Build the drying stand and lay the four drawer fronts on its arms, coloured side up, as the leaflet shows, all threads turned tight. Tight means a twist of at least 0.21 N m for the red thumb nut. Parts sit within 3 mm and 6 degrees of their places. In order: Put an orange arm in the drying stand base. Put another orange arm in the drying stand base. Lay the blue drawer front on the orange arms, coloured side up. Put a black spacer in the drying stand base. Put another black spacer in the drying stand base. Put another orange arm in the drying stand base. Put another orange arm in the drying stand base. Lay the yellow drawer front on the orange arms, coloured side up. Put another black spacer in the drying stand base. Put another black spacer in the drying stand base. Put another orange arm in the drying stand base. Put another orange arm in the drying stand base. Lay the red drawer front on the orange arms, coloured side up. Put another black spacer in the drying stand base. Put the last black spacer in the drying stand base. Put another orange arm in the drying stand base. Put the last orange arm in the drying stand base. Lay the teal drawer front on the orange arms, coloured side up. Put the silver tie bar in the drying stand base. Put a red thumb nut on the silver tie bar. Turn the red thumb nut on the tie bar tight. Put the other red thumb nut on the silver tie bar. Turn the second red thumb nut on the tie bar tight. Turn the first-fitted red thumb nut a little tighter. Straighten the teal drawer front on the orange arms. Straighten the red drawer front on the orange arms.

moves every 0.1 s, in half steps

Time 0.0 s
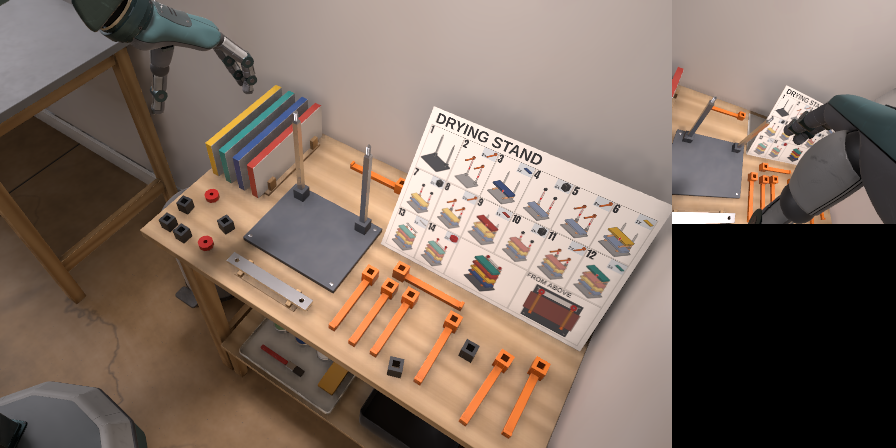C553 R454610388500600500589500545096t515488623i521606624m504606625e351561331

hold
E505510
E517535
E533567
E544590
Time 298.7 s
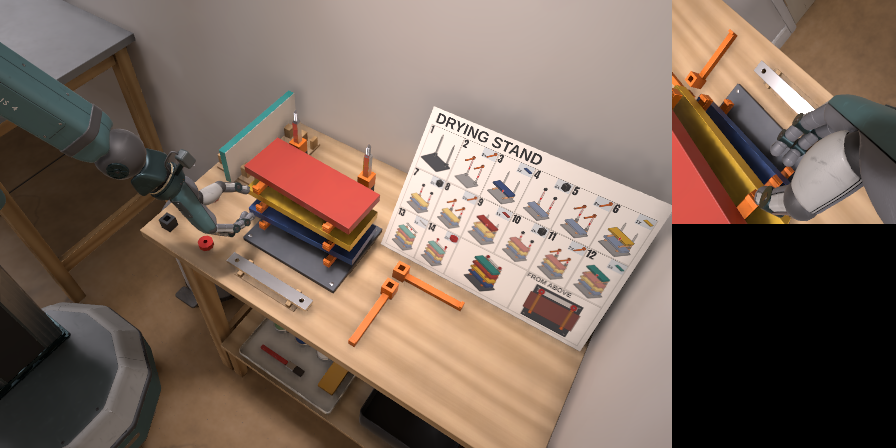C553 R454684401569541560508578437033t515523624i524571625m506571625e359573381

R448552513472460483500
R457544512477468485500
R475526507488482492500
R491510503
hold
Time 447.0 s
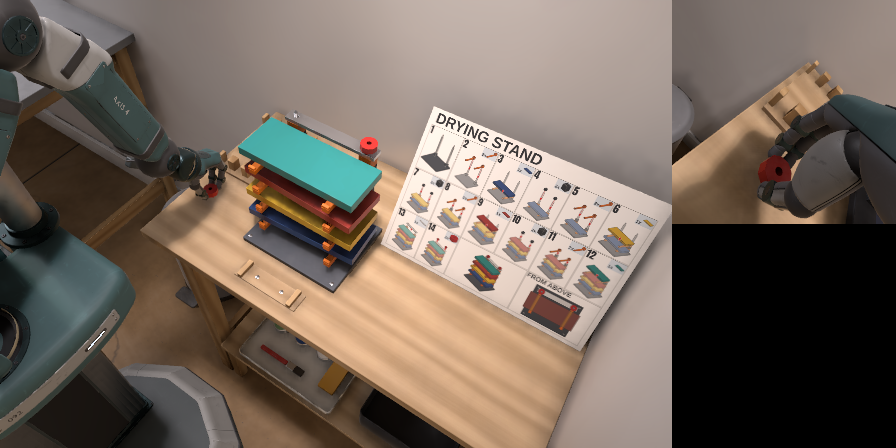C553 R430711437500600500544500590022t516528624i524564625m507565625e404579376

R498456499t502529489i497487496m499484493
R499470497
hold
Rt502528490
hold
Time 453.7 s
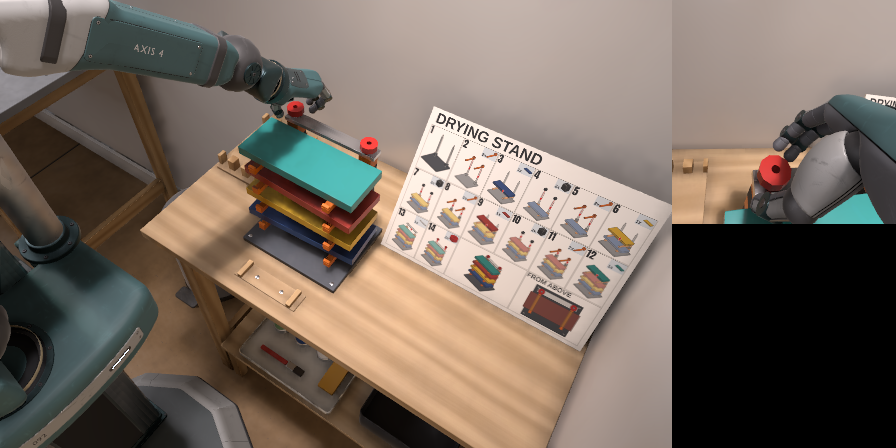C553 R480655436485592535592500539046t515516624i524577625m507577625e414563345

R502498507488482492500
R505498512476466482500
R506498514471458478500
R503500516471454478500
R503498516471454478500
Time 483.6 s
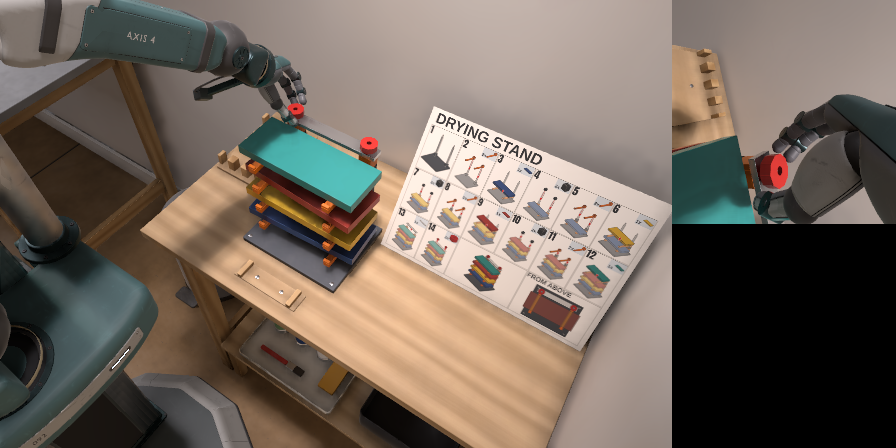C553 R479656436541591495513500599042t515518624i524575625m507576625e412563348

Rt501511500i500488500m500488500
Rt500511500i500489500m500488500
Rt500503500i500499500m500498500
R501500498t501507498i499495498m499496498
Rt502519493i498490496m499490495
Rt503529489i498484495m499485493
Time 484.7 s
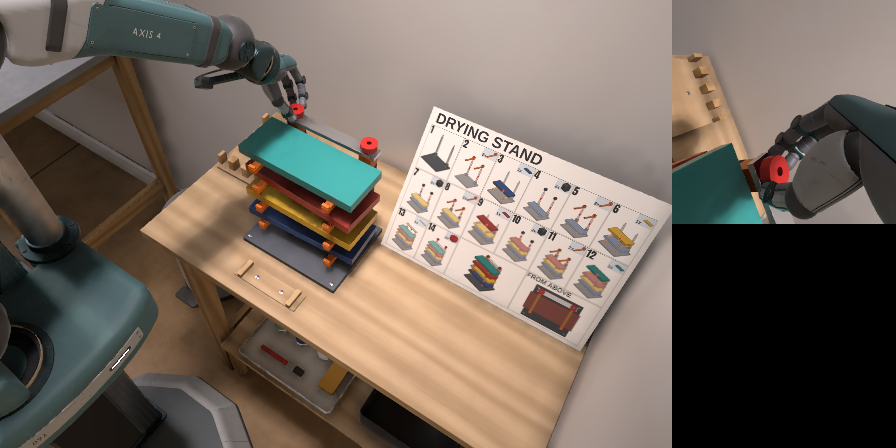C553 R479657436528596492527500596022t514528624i524565625m506565625e413564348

R507496498511544533500t504528490i497486495
R508496496515546532500t506526491i498488496m500486495
R508498494517548531500t508525491m500487495
R509498492520550529500t510524492i498490497
R507500490521550528500i498491497
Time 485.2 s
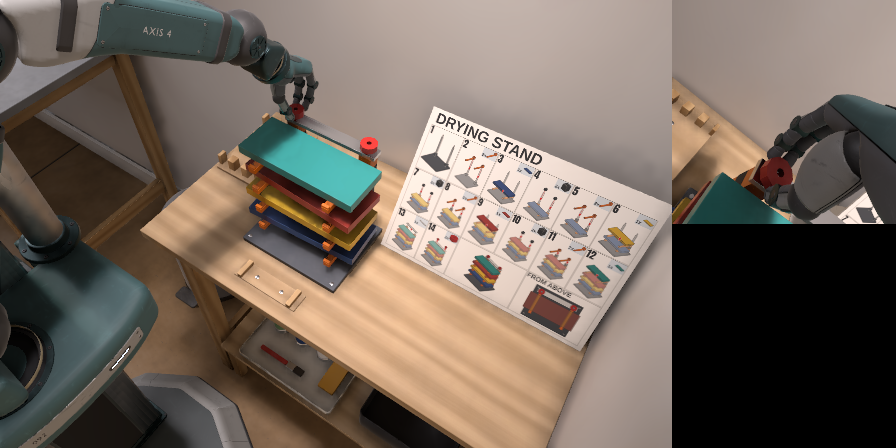C553 R479656437499600502564499577022t508528623i525563625m507567625e415565349

R507500490523550526500t513523493
R507500490526550525500t514522493
R506500489529548522500t515521493
R506500487529544520500t516521493
R504502487531542516500
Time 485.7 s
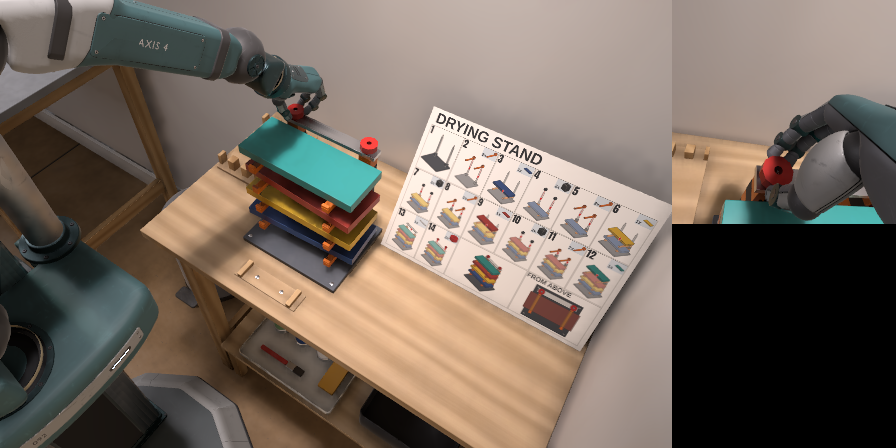C553 R479656436485595528589500546021t509529623i525565625m507566625e414564346

R501502490527534513500t516521493i496488496
R500500494517520507500
R501500496t516522492
hold
Rt517522492i498486495
Rt511514496i498492497m499492497
Rt502502500i500499500m500498500
Rt500498500i500502500m500502500
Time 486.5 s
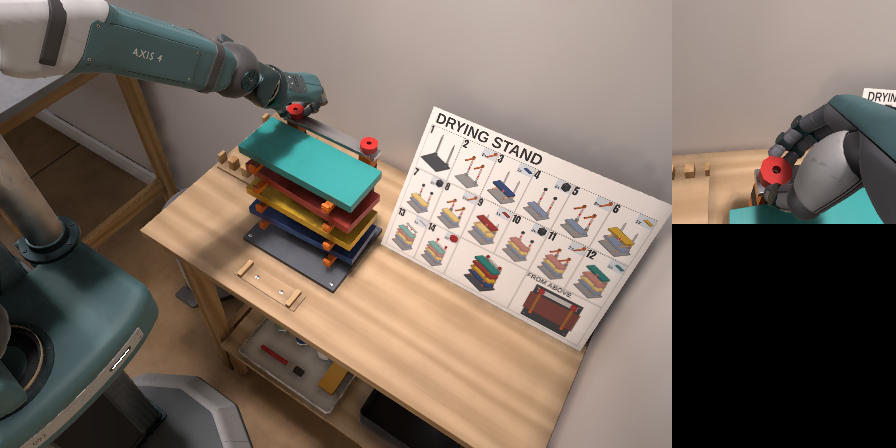C553 R479656436485591540594500535022t509529623i524566625m507566625e413563345

Rt500496500i500504500m500504500
Rt502492500i499508500m500508500
Rt504490501i499509500m500510500
Rt504493501i500505500m499510501
R500500500t504497501m499502501
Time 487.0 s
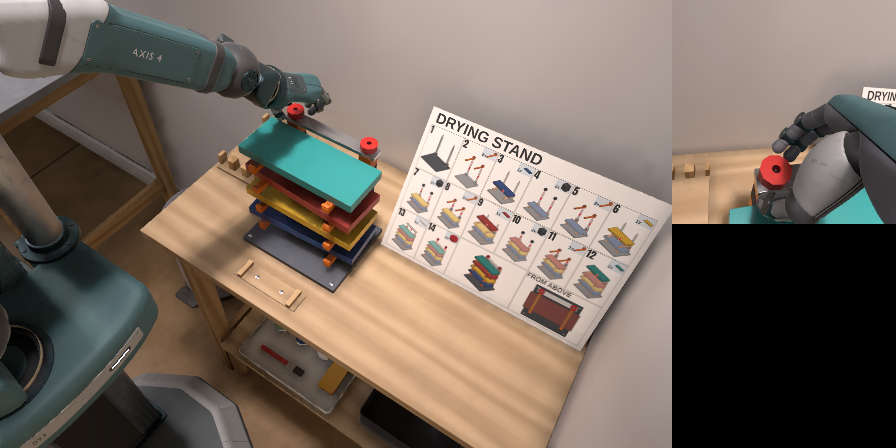C553 R479656436485591540594500535043t512519624i524576626m507578625e413563345

R499500502496492494500m500498500
R499498504483472480500
R496498505472452468500
R494498504468444462500
R494500506469442461500
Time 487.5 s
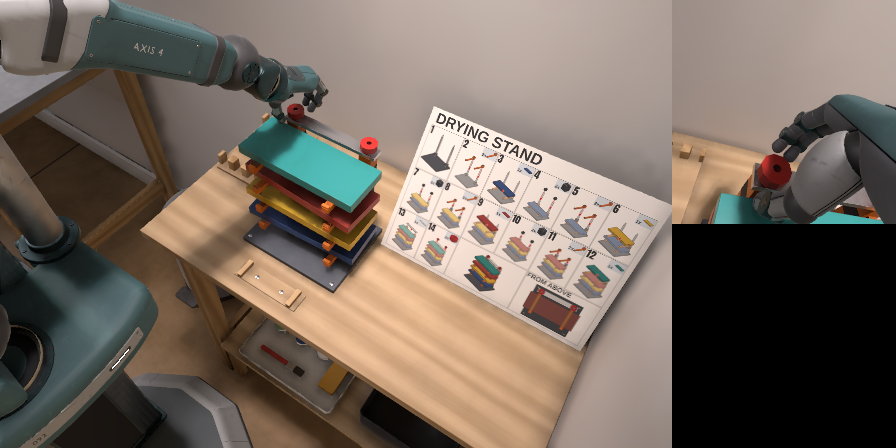C553 R479656436495598521579491560043t515518624i524576626m507576625e413563346

R494500506469442461500
R494500504469442461500
R492500504469442461500
R492502504469442461500
R491502503469442461500
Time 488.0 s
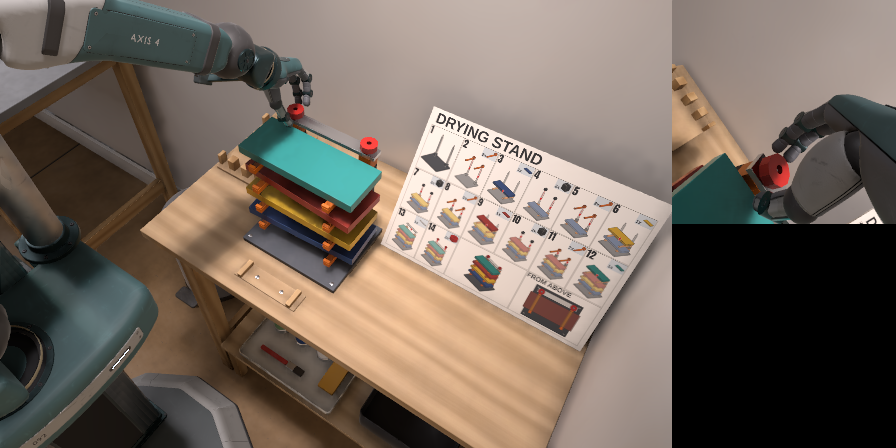C553 R479657436526597498535493593043t515518624i524576626m507576625e413564347

R493502502475450467500
R496500499485472481500
R498500499
hold
hold
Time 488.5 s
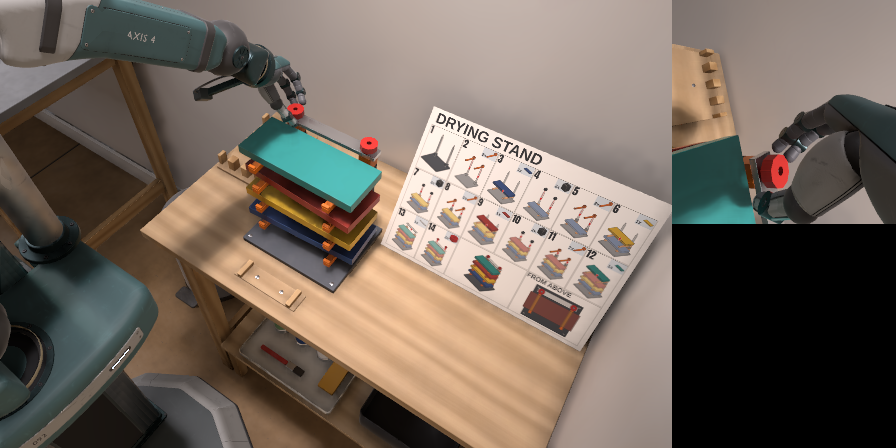C553 R479657436541591494512501599043t515518624i524576626m507576625e412564348

Rt501509500i500490500m500491500
Rt501512500i500487500m500488500
Rt500511500i500491500m500488500
Rt500504500i500498499m499500500
Rt500507498i499493498m499496498
Rt502519493i498487496m499490495
Rt503528489i497481494m500484493
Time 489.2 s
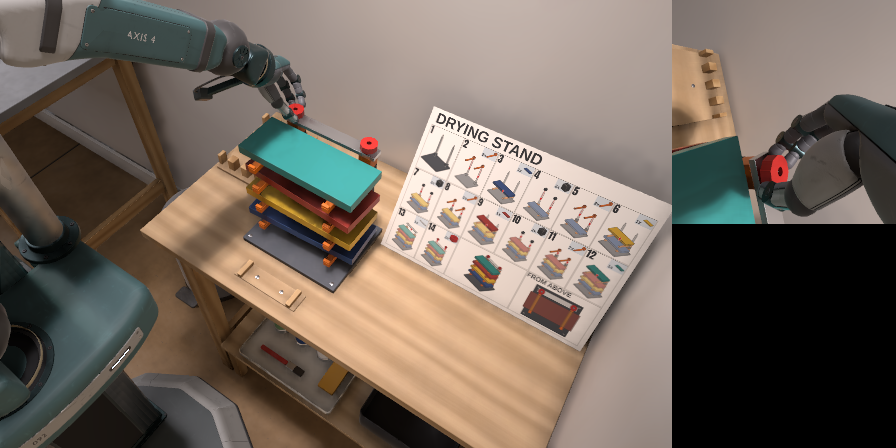C553 R479657436541591494512501599025t515528624i524567626m506567625e412564348

Rt503529489i497481494
R501500498503506505500t503529489i497481494
R503498499505520516500
R504498499508532528500
R504496499509538532500t505527490i498483495m499486495
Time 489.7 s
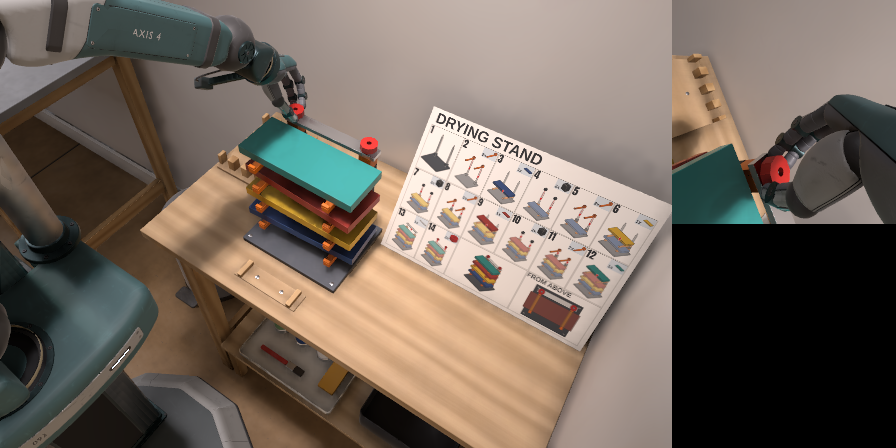C553 R479657436528596493528499596022t512528624i524565626m507566624e413564348

R507496498511544533500t506526490i498484495m499488495
R507498498515546532500t508525491i498486495m499488496
R506498496517548531500t510524492i497487496m499489496
R506498494520548529500t512523493i497489497
R506498494521550528500t514522493
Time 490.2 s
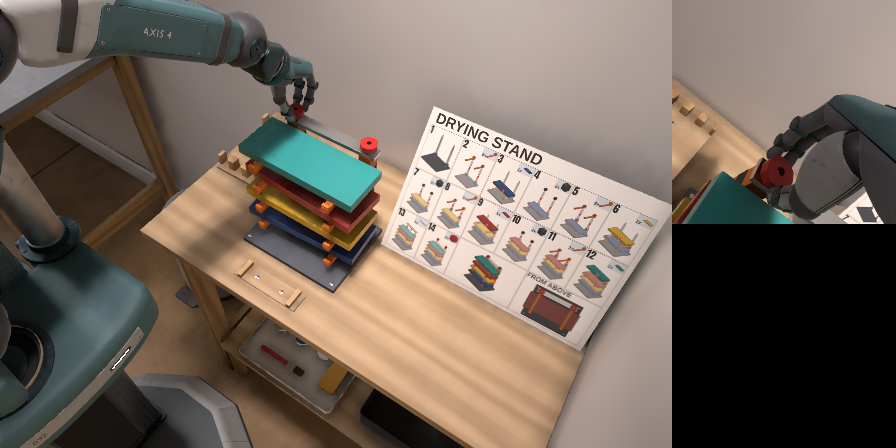C553 R479657437499600502564499577021t505529623i525563626m507566624e415565349

R507498492523550526500t517521494m499489497
R505500491526548523500t519520494i497491496
R506500489529548522500t521519494
R506502487529544520500t514519494i498493497
R506502487530542518500t513521493i498492497m498485495
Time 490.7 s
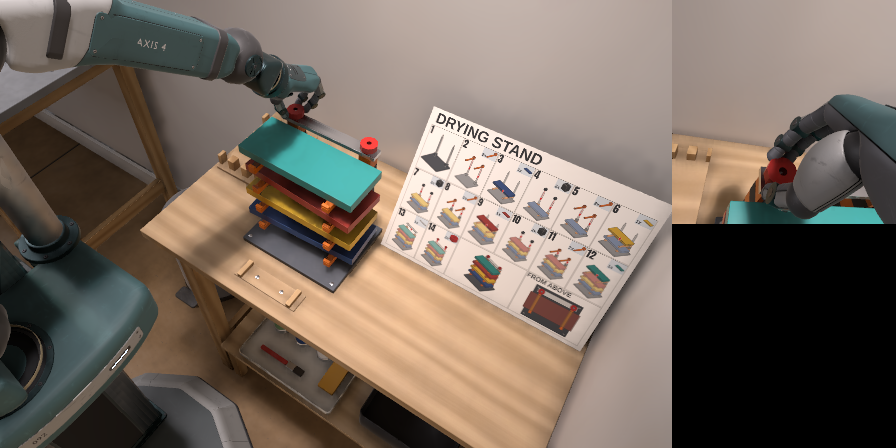C553 R478656437486595529589499546020t517530623i524561625m507569626e414564347

R506502487527534515500t513523492i498491497m498484494
R505502485516520509500t503520493i498490497m498481493
Rt502520493
Rt502520493
R505502485t501519493i498492497m499484495
Rt501512496i499495498m499490497
R505502485499502502500t500502500i500499500m500498500
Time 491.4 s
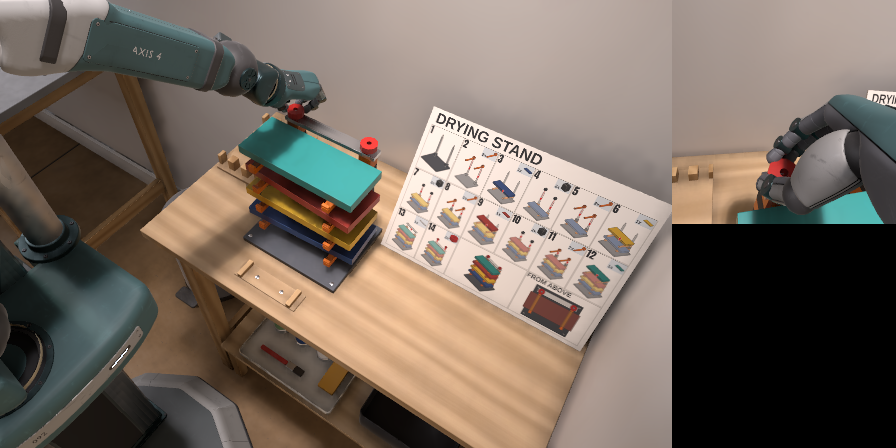C553 R479656437486590540593499536017t520532623i524560625m507569625e413563345

Rt500498500i500501500m499501500
R504502489t500497500i499503500m499503500
Rt498492500i500509499m500507499
Rt496488500i500512498m500509499
Rt494489500i499512499m500503500
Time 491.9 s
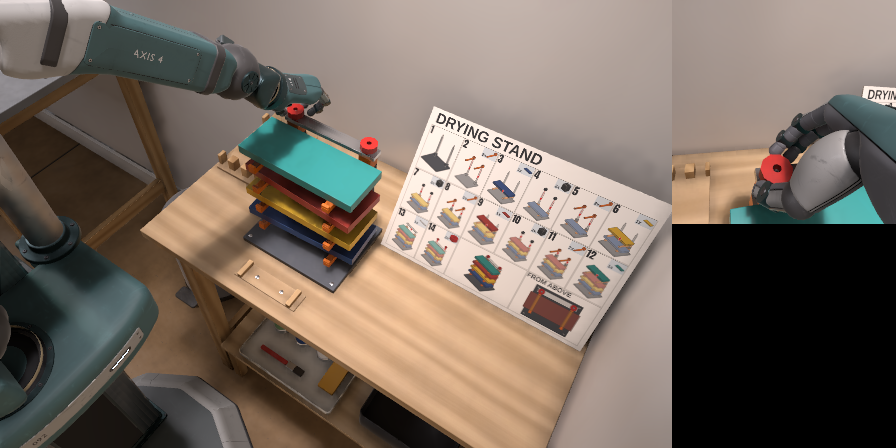C553 R479657436485590540594500535031t520525624i525568625m507575625e414563345

R500498500t496495500i499506500
R499498502495492494500t498499501i499500501m500497500
R499498502483470480500
R497498501473452466500
R497498501468444461500
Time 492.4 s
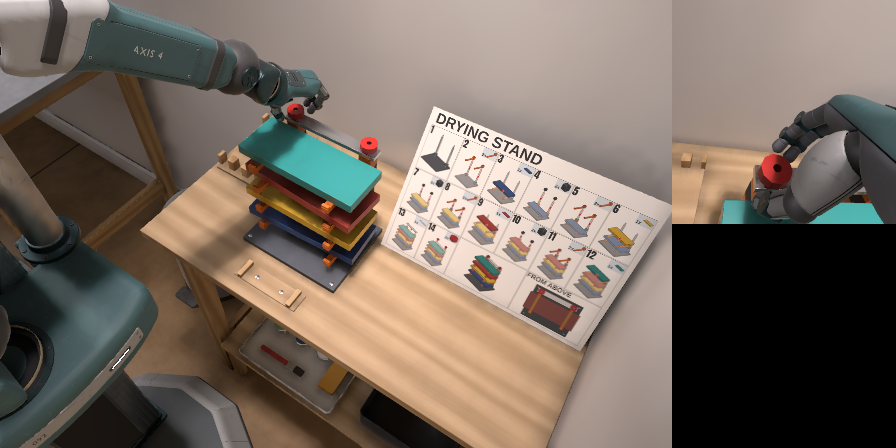C553 R479657436489594531588495547043t515518625i524576625m507575625e413563345

R497498501466444462500
R497498501468444462500
R496500501469444461500
R494502500469442461500
R494500500469442461500
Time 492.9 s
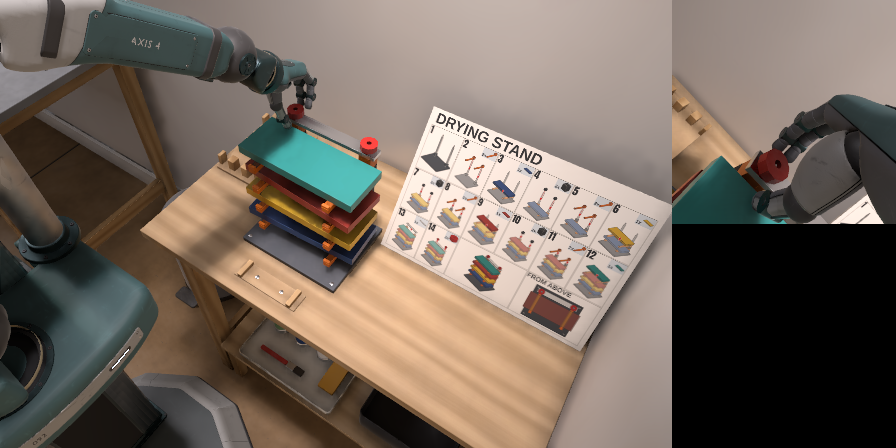C553 R480657435515599503550489586042t515518625i524575625m507575625e413563346

R494502498469442461500
R494502498473452466500
R496500499485472481500
hold
hold
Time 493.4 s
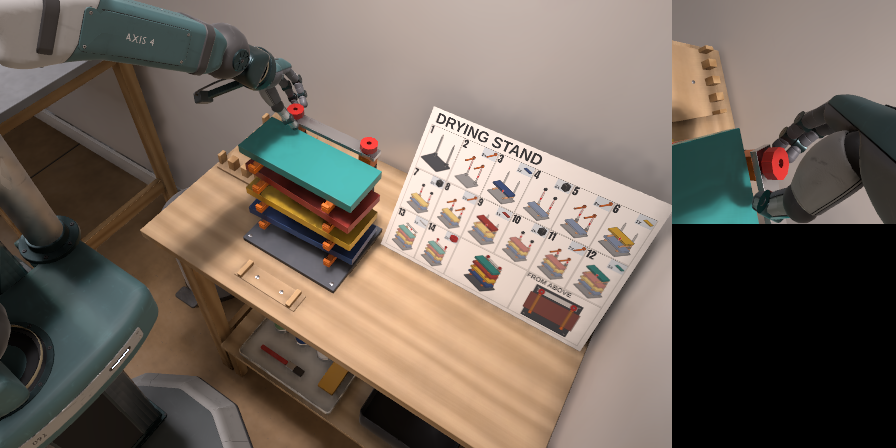C553 R480657434542591494513500599043t515518625i524576626m507575625e412563347

Rt500504500m500497500
Rt500513500m500488500
hold
Rt500501499i500498499m499500499
Rt500505497i499494499m499498497
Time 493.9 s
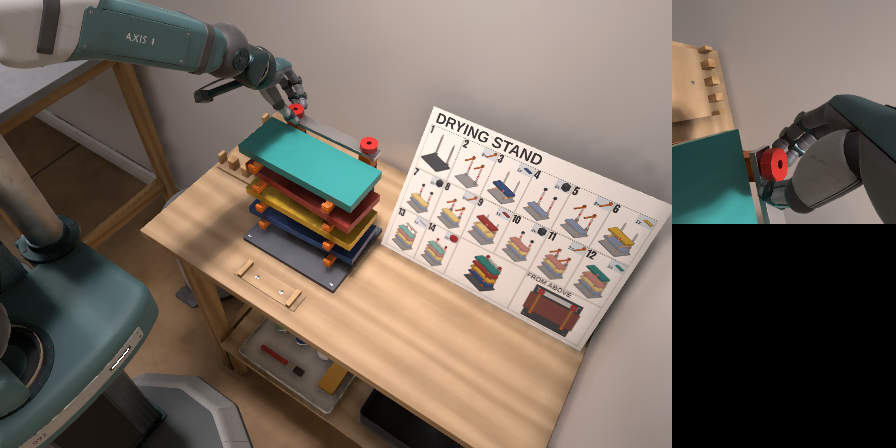C553 R480656435542591494513500599029t516528625i524575625m507570626e412563347

Rt501515494i499489498m499492496
Rt503525490i499484497m500486495
hold
Rt502521492i498482496m500486495
R499498502503512511500t502521492
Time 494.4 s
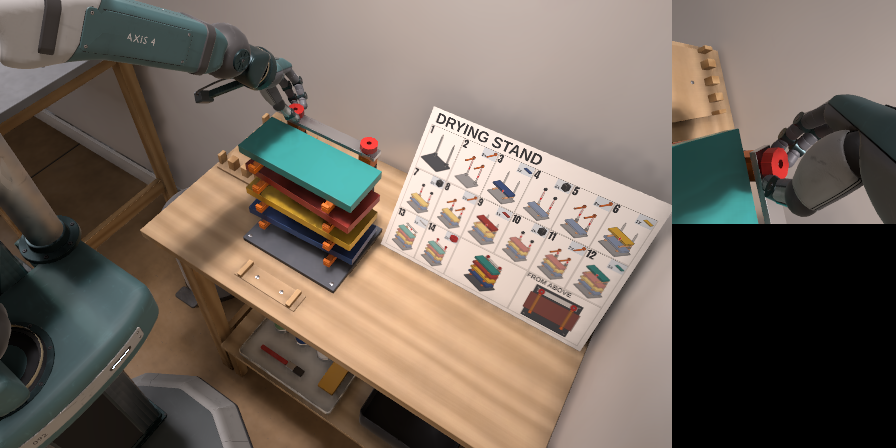C553 R480657435541591494514500599021t516534622i524572625m507568624e412563347

R499498508505526525500m499486495
R499496508509536532500t503522491i498484496
R503496505511540533500t505524490
R503496503512544533500
R506496502515548532500t509526489i498488497m500489496
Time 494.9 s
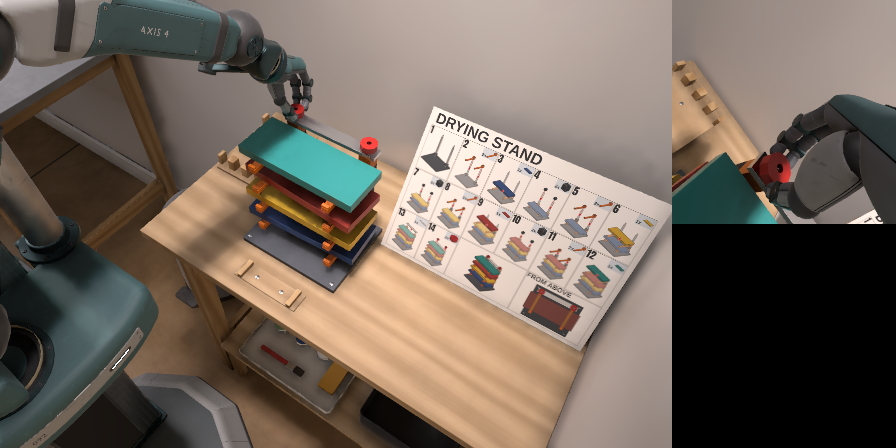C553 R479657436512599493546501589021t509531622i524568625m506567624e414565349

R506498500520550529500
R505498497523552528500t513527489i498490497
R506498495523550526500
R506500494526550525500t518527489m499487496
R504500493528550524500t521526490
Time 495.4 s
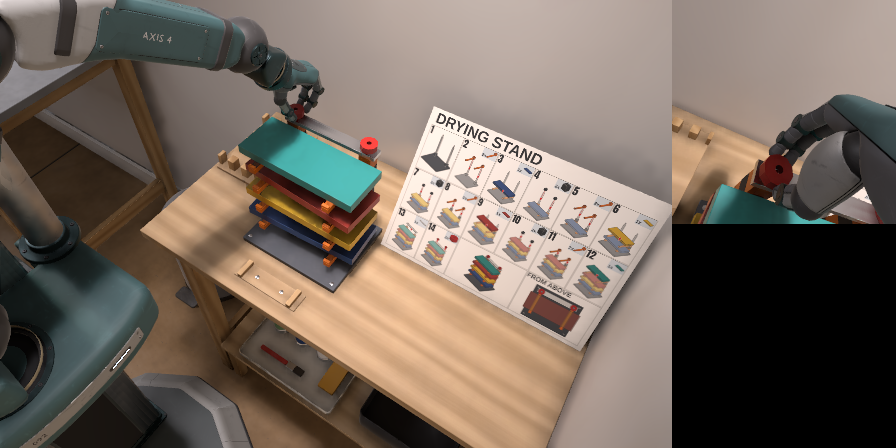C553 R479657436491599510576500565019t503533621i524566625m507568624e415565348

R505500491529548522500
R501500496530542518500t522524490i498488496m499489496
R499502497531538516500
R500500500524528512500t512523492i498484496m499486496
R499500504
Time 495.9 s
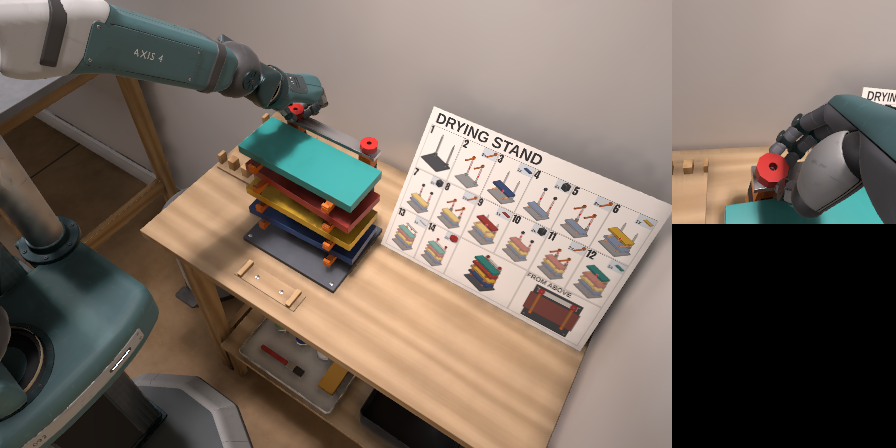C553 R480656435485591539594501535013t503538620i525567625m506565624e413563345

hold
Rt514518494i497486495m499488495
Rt513516495i498487496m500489496
Rt512511497i498491497m500493497
Rt509496502i499500499m500503500
Rt506483503i500508500m500511501
Rt506480503i500509500m500512501
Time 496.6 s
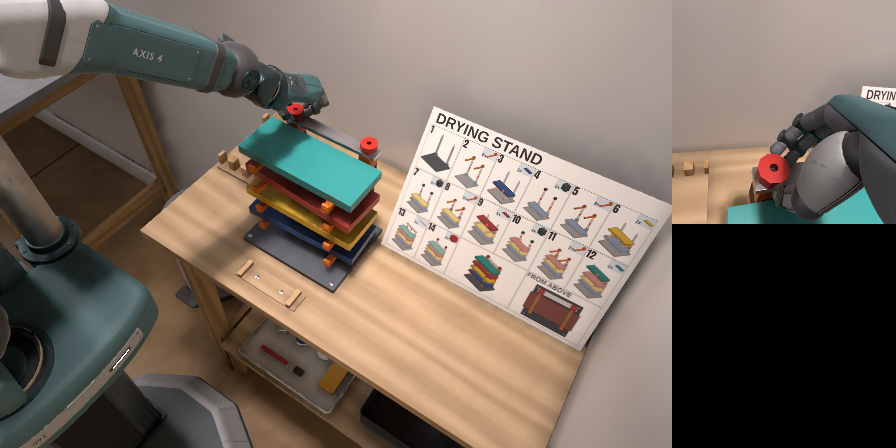C553 R479656435485591539594501535028t506528622i524572625m506570624e413563345

R499502504t509480503i500509500m500511501
Rt509491502i499504500m500509501
Rt506498501i500501500m500502500
R500498500i500499500m500499500
R500486500
